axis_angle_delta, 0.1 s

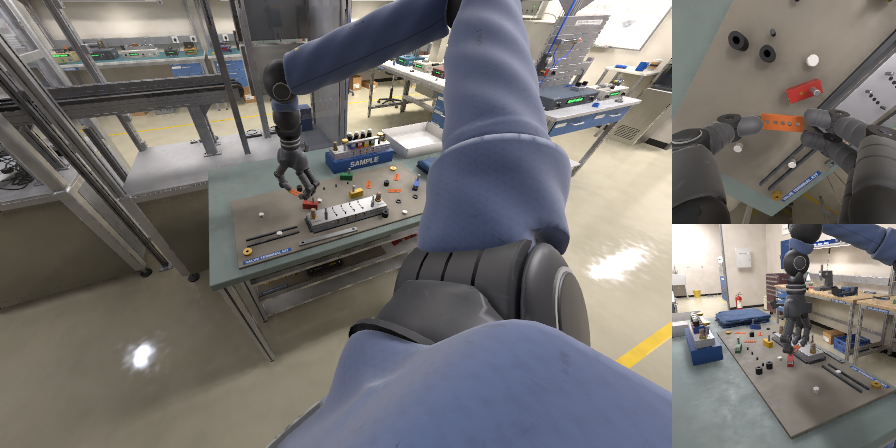R 661 -472 89, 1 1 -100, -98 -18 -1, 46, tips 0 -37 161, 15 32 161, -15 32 160. Base. Head -48 44. Camera 110 -69 585, 48 -53 -70, -74 -67 0

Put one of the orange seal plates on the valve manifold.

position: -4.9 -2.0 1.5; rotation: -0.02 0.09 -1.00 13.0; gripper: 3.1; thumb: 0.0 0.3 -0.1; index: 0.0 -0.2 -0.1; middle: 0.0 -0.2 -0.1
base: 0.0 0.0 0.0
head: 0.1 0.0
